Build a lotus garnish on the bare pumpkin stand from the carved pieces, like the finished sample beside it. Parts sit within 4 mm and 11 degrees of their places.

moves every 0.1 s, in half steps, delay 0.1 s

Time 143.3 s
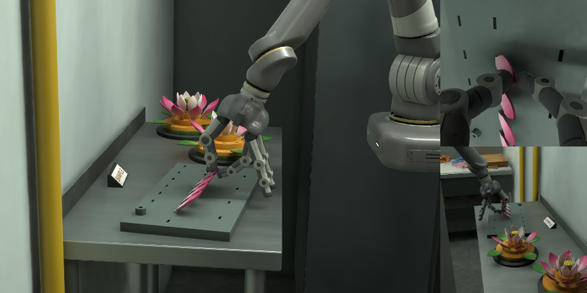C515 R504614644460591510589541478002t500487676i530623658m500513678r470624657e593477661

R500498500i500495504r500493506
R500488500i500495504r500494505
R499474503i500493505m500495498r500494505
R496458513500504500500i500493505
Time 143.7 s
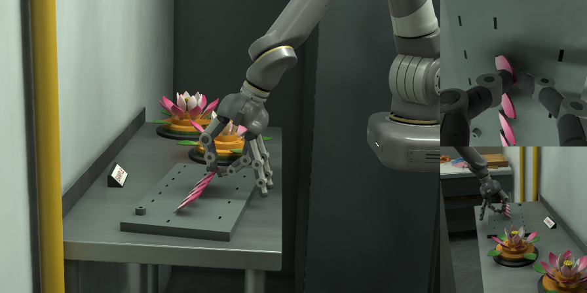C515 R504611645460591510589541478001t500487676i530616664m500512678r470616664e595476662

R495450530500512500500r500499501
R489456553500536500500t500503498i500495503
R482466574500562500500
R479474582501576497500
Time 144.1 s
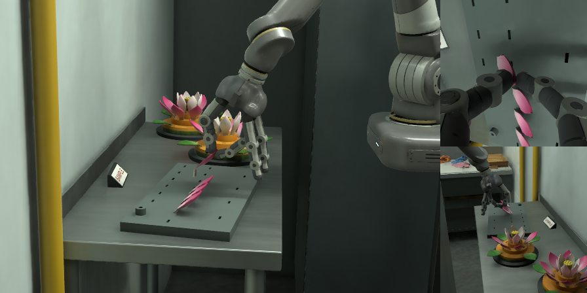C515 R502602656464591519579541455001t500488676i530609668m500512678r470615666e598475666

R478478585501584497500
R478482585499590498500
R478484585500590500500e450524472
R479486587502588499500
